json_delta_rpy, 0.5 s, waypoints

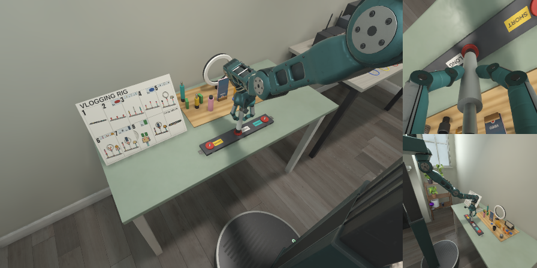R 436 -219 129, -1 0 -100, 99 17 -1, 19, tips 0 -18 152, 16 9 152, -15 9 152. Base. Camera 61 434 846, 46 -47 -76, -72 -70 0

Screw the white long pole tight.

{"arm": {"position": {"x": -0.1, "y": 0.0, "z": -0.2}, "rotation": {"roll": 0.2, "pitch": -0.4, "yaw": -59.4}, "grip": 0.03, "thumb": {"thumb_x": 0.0, "thumb_y": 22.5, "thumb_z": -12.6}, "index": {"index_x": -27.5, "index_y": -16.2, "index_z": -19.2}, "middle": {"middle_x": 27.9, "middle_y": -16.4, "middle_z": -20.3}}}
